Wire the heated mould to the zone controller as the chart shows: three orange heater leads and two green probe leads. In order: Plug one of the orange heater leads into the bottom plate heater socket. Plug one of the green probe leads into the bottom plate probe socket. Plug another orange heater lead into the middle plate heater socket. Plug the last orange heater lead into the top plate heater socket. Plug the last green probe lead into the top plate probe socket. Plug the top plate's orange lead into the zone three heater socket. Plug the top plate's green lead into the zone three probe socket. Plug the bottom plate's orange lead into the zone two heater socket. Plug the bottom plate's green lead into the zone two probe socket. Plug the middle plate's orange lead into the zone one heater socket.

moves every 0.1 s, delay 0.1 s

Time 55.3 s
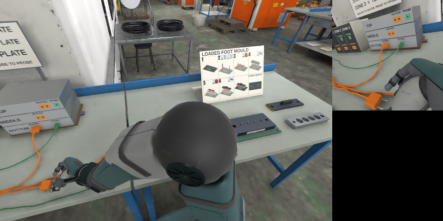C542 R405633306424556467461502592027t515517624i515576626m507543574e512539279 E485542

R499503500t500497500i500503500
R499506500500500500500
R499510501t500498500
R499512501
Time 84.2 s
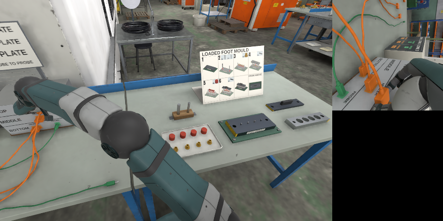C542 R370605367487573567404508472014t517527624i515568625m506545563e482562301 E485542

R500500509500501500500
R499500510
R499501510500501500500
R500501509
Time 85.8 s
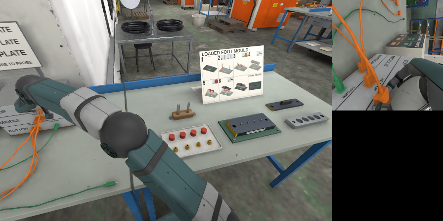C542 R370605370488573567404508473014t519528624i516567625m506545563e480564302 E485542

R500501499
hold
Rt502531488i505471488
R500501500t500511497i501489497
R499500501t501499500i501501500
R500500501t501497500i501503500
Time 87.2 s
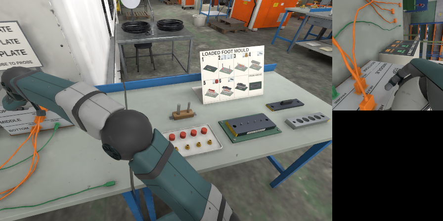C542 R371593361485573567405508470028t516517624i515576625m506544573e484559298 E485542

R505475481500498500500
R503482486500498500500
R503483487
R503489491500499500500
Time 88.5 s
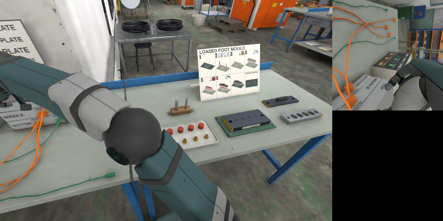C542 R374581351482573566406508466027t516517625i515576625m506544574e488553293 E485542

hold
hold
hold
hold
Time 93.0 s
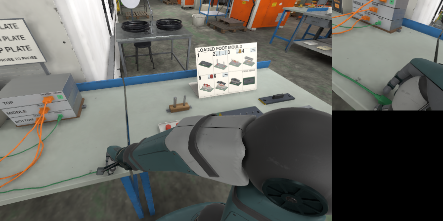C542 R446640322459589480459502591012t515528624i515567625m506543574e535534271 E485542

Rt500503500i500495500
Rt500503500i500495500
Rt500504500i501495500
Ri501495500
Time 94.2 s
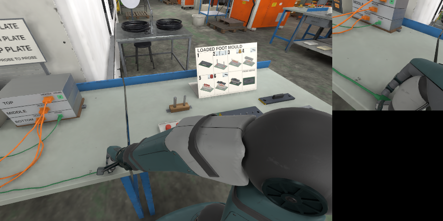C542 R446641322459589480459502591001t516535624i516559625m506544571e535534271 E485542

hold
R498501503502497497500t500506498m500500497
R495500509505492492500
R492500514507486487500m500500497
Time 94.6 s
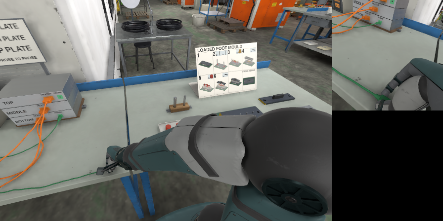C542 R446640322461590480458502591002t516535624i516559625m506544568e535534272 E485542

R491500517509482484500
R491500517511478484500t500505499i500495499
R490500517514475485500t500506499
R490500518516472485500m500501500
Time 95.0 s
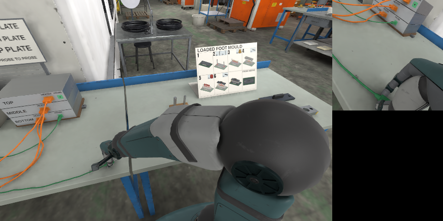C542 R443640328484598485437502578002t516534624i516558625m506544565e529535276 E485542

R490500518517470486500
R491501518519470488500t501507498
R492502517521470490500
R493502517522471492500
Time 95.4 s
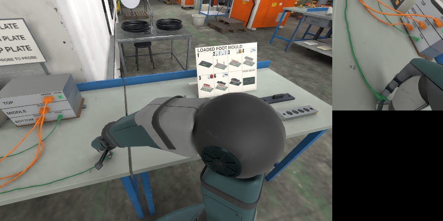C542 R440640336506600508412502547002t515534625i516558625m506545565e523536280 E485542

R493503517522474493500
R494503517522477496500
R495503517522480498500
R495504517522483499500
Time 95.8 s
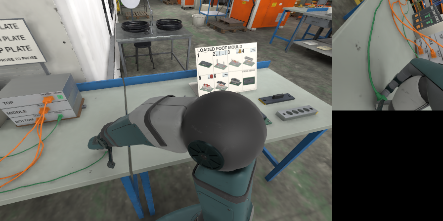C542 R437640344506591540401502511002t516534625i516558625m506545565e520537283 E485542

R496504516521486500500
R496504515519489501500
R497504514517491502500
R498503511513494502500
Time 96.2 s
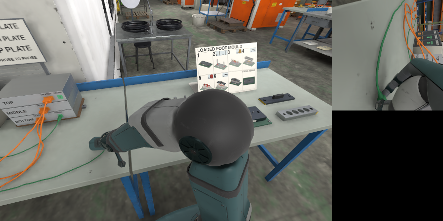C542 R434641351495575565400502491002t516535624i516559625m506545565e517538285 E485542

R500502506507497501500
R500501502
hold
hold
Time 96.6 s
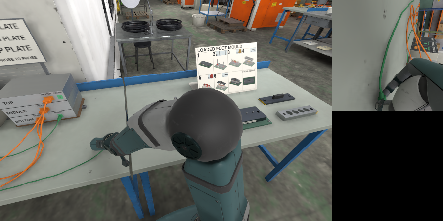C542 R434641354490567574401502485002t516535624i516559626m506545565e515539286 E485542

hold
hold
hold
hold
Rt499508498i501493498
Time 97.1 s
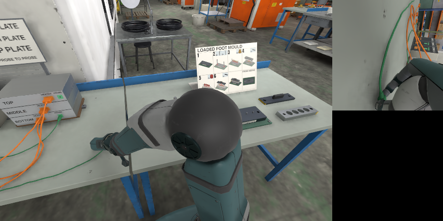C542 R433641354490567574401502485002t516535624i516559626m506545565e515539286 E485542

R500498500t500512496i502488496m500500499
R496488502
R492475503m500500499
R490466504t500507498i501493498m500500499
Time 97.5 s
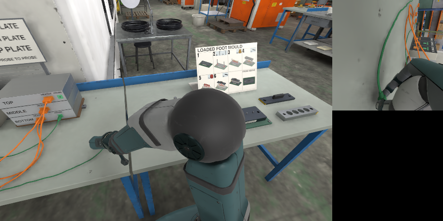C542 R432638355490567574401502485001t515536624i516559625m506545564e516538286 E485542

R487461505500499500500t500505498i501494498
R476459510499498497500m500500501
R465459516497498495500
R455467521496497493500t500507498
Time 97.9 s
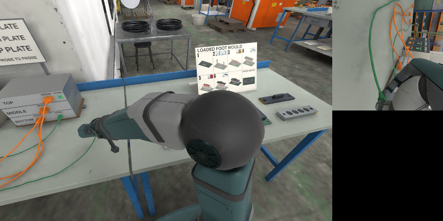C542 R425622358491568573402504483002t515535624i516559625m506545564e519537283 E485542

R449476522495497491500t500508498i501493498
R444482522495496490500t501509498i501491498m500500499
R443482522495496490500t501510497i501490497
R446483520496496491500t501511497i502488496
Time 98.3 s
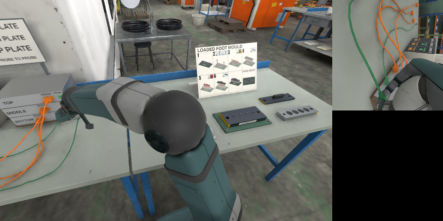C542 R404612367497574567404516478001t515535624i516559626m506545564e506543291 E485542

R449483518496496491500t501513496i502487495m500500499
R457486514497497493500t502513496
R465488511498497495500
R476490508499498497500
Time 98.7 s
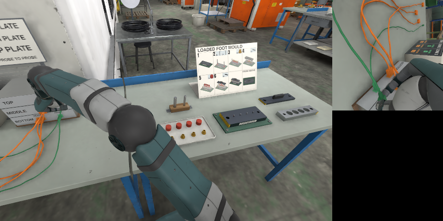C542 R385607373504578563408527472001t515535624i516558625m506545563e485560303 E485542

R488494505
R496497502500500500500t502512496i502489496
Rt501508498i501493498
Rt501506498i501495498
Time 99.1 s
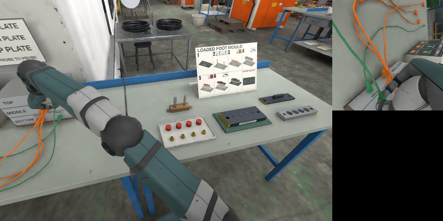C542 R380605375505578562409529471001t515535624i516558625m506545563e476573308 E485542

Rm500500501
Rm500500502
hold
R501499500
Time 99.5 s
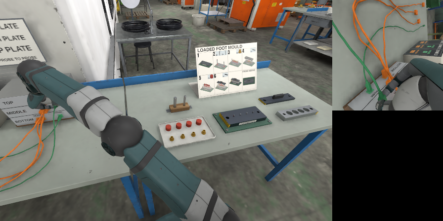C542 R380605375505578562409528471001t515535624i516559625m506545564e476573308 E485542

R501498500
hold
hold
R499501505502500502500
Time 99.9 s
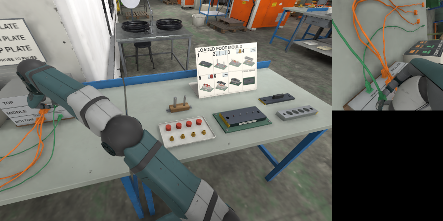C542 R380605375505578562409528471001t515535624i516559625m506545565e476572308 E485542

R499502509503500504500
R499503511504500505500
R499503510504500504500
R499501510503500503500
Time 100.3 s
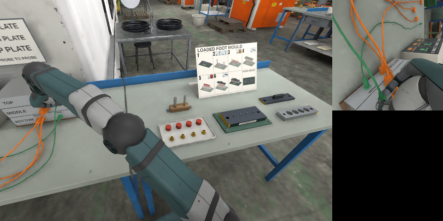C542 R380606378501576565407525472001t515535624i516559625m506545565e478570308 E485542

R498501510
R496501509
R496502507500501500500
R497500506
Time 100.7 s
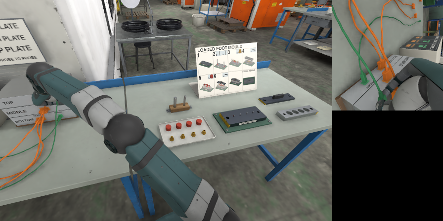C542 R378606382500574567407524473001t515535624i516559625m506545565e477572309 E485542

R499497505
Rt500507498i501493498
Rt500508498i501492498
R500500502t499509497i501490497m500500499
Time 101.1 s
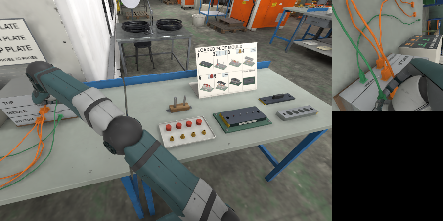C542 R378605384500575567407524473001t517536624i516559625m506545565e476576311 E485542

Rt499510497i501489497
Rt499511497i502487496
Rt499512496i502486495m500500499
Rt500515495i503484494
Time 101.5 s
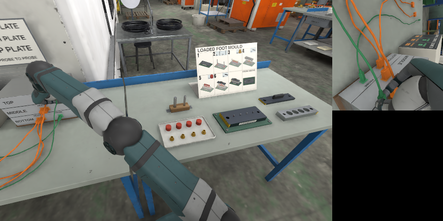C542 R378605384500575567407524473001t517536624i516559626m506545564e475577311 E485542

R500500504t500521492i504478491
R500500506t500522491i504477490
R500501507500501500500
R501501508
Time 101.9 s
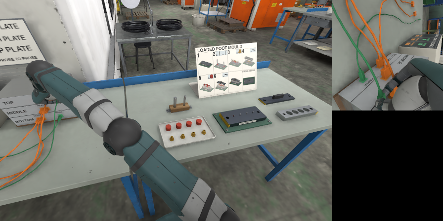C542 R378605385500574567407524474000t518537624i518559626m507545563e475578312 E485542

R501502506
R501502506
R502502507
R502502507500501500500
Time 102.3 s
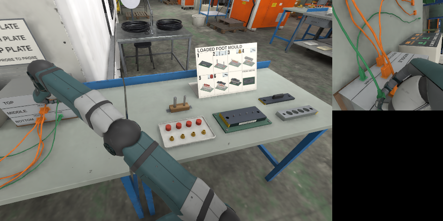C542 R378605386501575567406524474000t518537624i519559626m507545563e474581313 E485542

R502502507
hold
hold
R501503504t500511496i500487495
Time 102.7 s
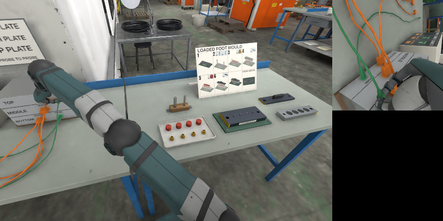C542 R378605386501575566406524475000t518538624i519559626m507545563e474581314 E485542

R502503502t501500500i500499500
R502502502t500498500i500502500
R502502501500500500500t500496500i500503500
R501502497t499493500i499505499m500499503
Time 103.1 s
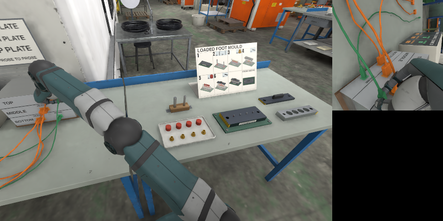C542 R378606386501575566406524475002t518536624i519562626m507545563e475578312 E485542

R502500491500499500500t498493500i498505499m500500506
R501499488500498500500i497503499m500500506
R501500488i497500500m500500506
R500500492t499499500m500499505
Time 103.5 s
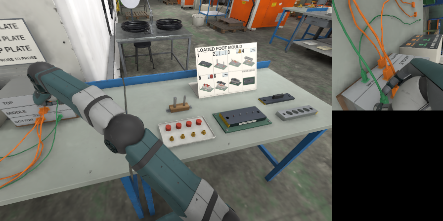C542 R379606382500575567407524473011t516529624i517567625m507544569e477573310 E485542

R501499497t499499501m500500502
Rm500500502
hold
R500500500t500505500i500495500
R500501500
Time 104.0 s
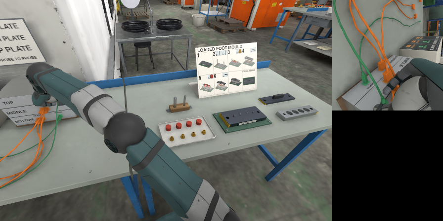C542 R379606381500575566407524473012t516528625i516566626m507544573e478571309 E485542

R501502500t499505500i500494500
R501502500t499505500i500494500
Rt500505500i501494500
Rt500505500i501494500
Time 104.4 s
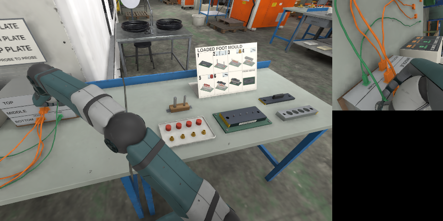C542 R379607381500575566407524473001t515534625i516558626m507544574e478570309 E485542

Rt500505500i501494500
Rt500501499i500497499
Rt501505498i501493497
R499499503t501510496i502489495m500500497
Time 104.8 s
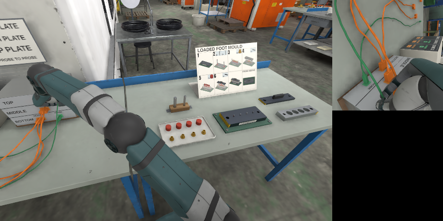C542 R379607381500575566407524473000t515537625i516555626m507544574e478570309 E485542

R498498506t501514495i502488495
R498498507i502488495m500500497
R499500509500501500500t500513495i502488495m500500497
R499500511m500500497
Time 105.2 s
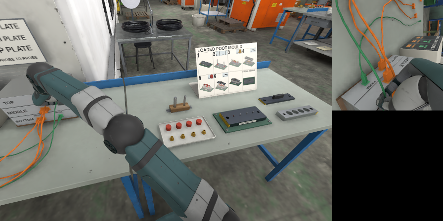C542 R379606382500575566407524473000t518540623i517550624m507544570e477573310 E485542

R499500512m500500497
R500500513501501501500t498511496m500500497
hold
R502500512m500500497
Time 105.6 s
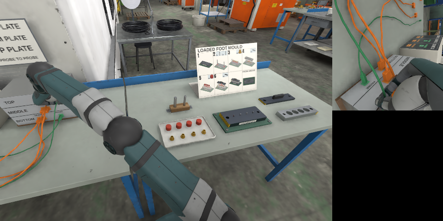C542 R378606383501575566407524474000t519540623i518548623m507544566e475576312 E485542

hold
Rm500501498
R501500513m500501498
R500500514
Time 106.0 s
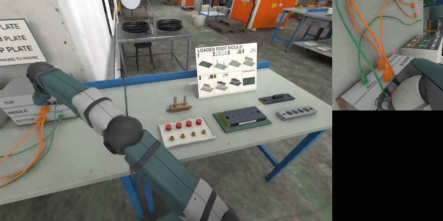C542 R378606383501575566407524474000t519539624i518549623m507544564e476576312 E485542

R500501516
R500501516
hold
hold
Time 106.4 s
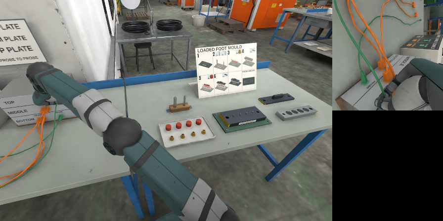C542 R378607384501575566407525474000t520538624i518548623m507545562e475578313 E485542

R502498512501501501500
R502497512
R501497512
hold
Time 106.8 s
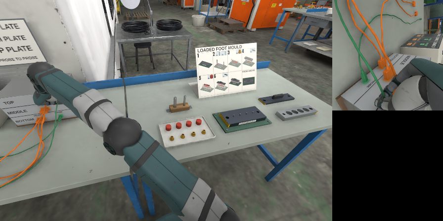C542 R378607384502575566407525474000t520538624i518548623m507545562e475578313 E485542

hold
R502497507501500501500
R503497502t496506498i499501500m500500503
R503498502t496490500i498516502m500499506
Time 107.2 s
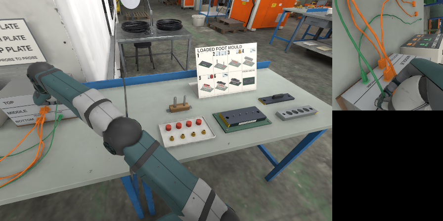C542 R378607384501575566407524474000t519539624i518548623m507545563e475578312 E485542

R502496501501500501500t496480501i497526502m500499510
R501486496501499501500t497477501i498527502
R500476486500498500500i498522501m499500505
R505463475500497500500t500495500i500506500
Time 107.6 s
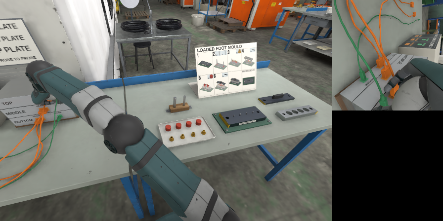C542 R379603382500575567407524473024t515520625i515575625m507544573e477573310 E485542

R510456472500497500500t500499500i500499500m500500501
R512466480
R511482491
R520487500499502500500
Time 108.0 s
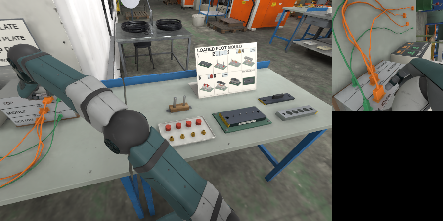C542 R382589373498574567408524470028t515517624i515577625m506544574e481565305 E485542

R534482508500504500500
R546485520499507500500
R551494533499510500500
R555500540499511500500
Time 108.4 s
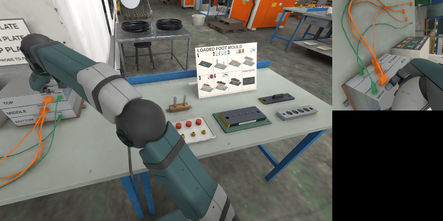C542 R396584378502575566406523477028t515517624i515577625m506544574e490556302 E485542

R559499539499512500500
R561499537499512500500
R561500535499512500500
R563500532499512500500
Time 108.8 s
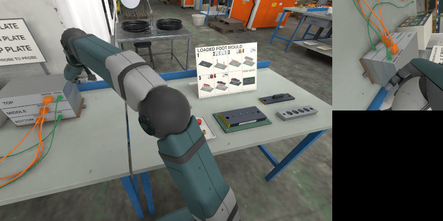C542 R420584393513576564403523493028t515517624i515577625m506544574e502549303 E485542

R565499529499512500500
R566499526499512500500
R567499524499513500500
R569499521499513500500
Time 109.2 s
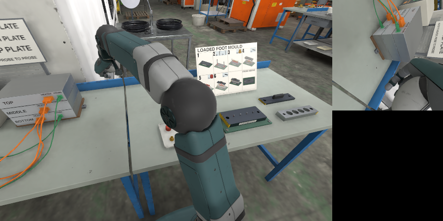C542 R447584404524576560403523510028t515517624i515577625m506544574e513544302 E485542

R570499518499513500500
R570500514500513500500
R571500511500513500500
R571499507499513500500
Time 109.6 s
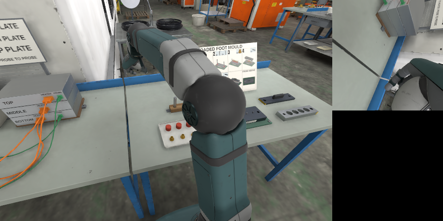C542 R475584410534577554406522527028t515517624i515577625m506544574e522540299 E485542

R572499504499514500500
R572500500499514500500
R572500497499514500500
R571499493499514500500
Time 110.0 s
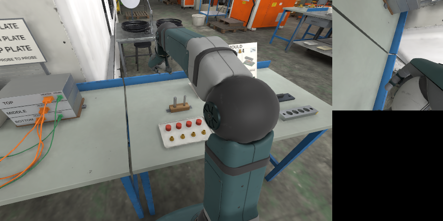C542 R503584411543578546413522545028t515517624i515577625m506544574e530538293 E485542

R571499489500514500500
R571499485500515500500
R570499482499515500500
R568499479499515500500
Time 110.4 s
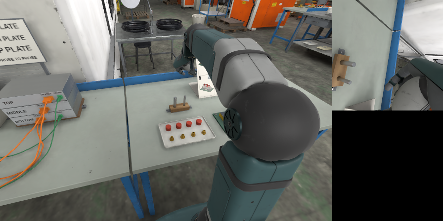C542 R531584406551578536424521561028t515517624i515577625m506544574e535536285 E485542

R567499475499515500500
R566499470499516501500
R564499467499516501500
R562499463500516500500
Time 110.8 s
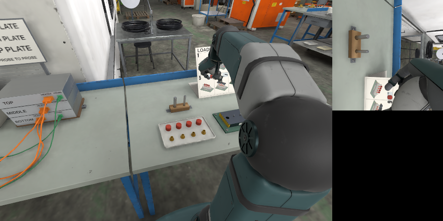C542 R557584395556580523439521576028t515517624i515577625m506544574e537535276 E485542

R560499460500516500500
R553499460499515500500
R544500464499513500500
R528500477499509500500
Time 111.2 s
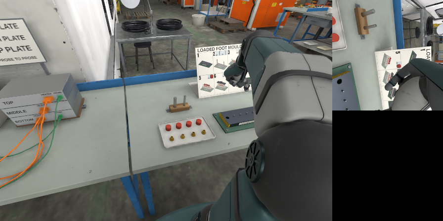C542 R579583379559580511456521587028t515517624i515577625m506544574e536534267 E485542

R513499490
hold
hold
hold
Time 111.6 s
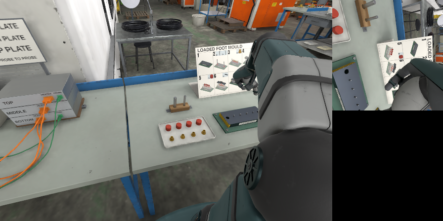C542 R584583375559580507461521590028t515517624i515577625m506544574e534535264 E485542

R500500500500500500500
B500500501
R500500500 B500500506
B500500514
B499500522
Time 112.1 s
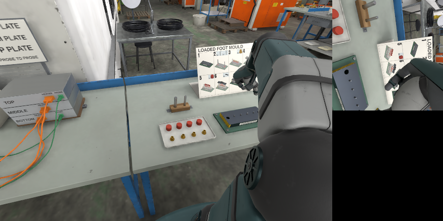C542 R584583374559580507461521590028t515517624i515577625m506544574e534535264 E485542

B499500529
B498500535
R499500500 B498500542
B498500549
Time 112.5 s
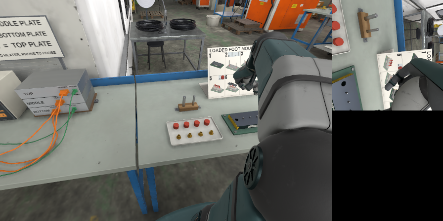C542 R584583374559580507461521590028t515517624i515577625m506544574e534535264 E485542

B498500555
B498500560
B498500565
B498500570
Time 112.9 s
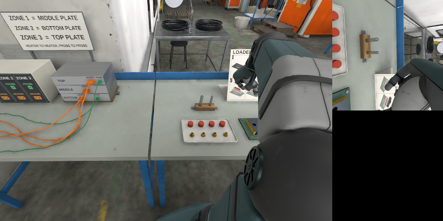C542 R584583374559580507461521589028t515517624i515577625m506544574e534535265 E485542

R499500501 B497500575
B497500579
B497500582
B497500584
